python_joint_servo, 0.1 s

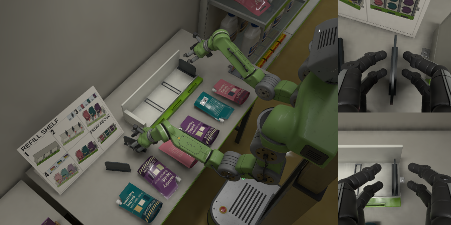R joints 2 -5 62 64 30 -98 117, 669 -221 987, 64 -2 -77, 0 -100 3, 46, tips 19 -30 147, 18 31 147, -18 31 147, -18 -30 147. L joints 10 -13 47 71 18 -78 118, 625 308 859, 62 17 -76, 27 -96 0, 27, tips 18 22 146, 18 -22 146, -18 -22 147, -18 22 147. Torso joints 697. Base. Camera 46 801 2195, 34 -45 -83, -80 -60 0
right.servo_j([0.042, -0.081, 1.078, 1.117, 0.523, -1.702, 2.041])
right.gripper.move(0.046)
right.move_thumb(0.019, -0.030, 0.147)
right.move_index(0.018, 0.031, 0.147)
right.move_middle(-0.018, 0.031, 0.147)
right.move_ring(-0.018, -0.030, 0.147)
left.servo_j([0.171, -0.220, 0.827, 1.245, 0.315, -1.358, 2.059])
left.gripper.move(0.027)
left.move_thumb(0.018, 0.022, 0.146)
left.move_index(0.018, -0.022, 0.146)
left.move_middle(-0.018, -0.022, 0.147)
left.move_ring(-0.018, 0.022, 0.147)
torso.move(0.697)
base.move(0.000, 0.000, 0.000)

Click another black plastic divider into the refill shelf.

right.move_thumb(0.019, -0.031, 0.147)
right.move_index(0.018, 0.032, 0.147)
right.move_middle(-0.018, 0.031, 0.146)
right.move_ring(-0.018, -0.031, 0.147)
left.gripper.move(0.019)
left.move_thumb(0.018, 0.018, 0.147)
left.move_index(0.018, -0.017, 0.147)
left.move_middle(-0.018, -0.018, 0.147)
left.move_ring(-0.018, 0.017, 0.147)
